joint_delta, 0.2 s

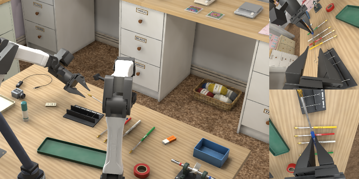R joints 23 24 78 71 85 109, 427 -82 915, 7 13 -99, 99 6 8, 8. L joints 13 23 101 24 29 72, 424 43 947, 5 -91 -42, -62 30 -73, 32. Camera -815 -812 1978, 74 37 -56, 47 -88 3

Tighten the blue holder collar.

R500500500500500500492 L501502500489495499498
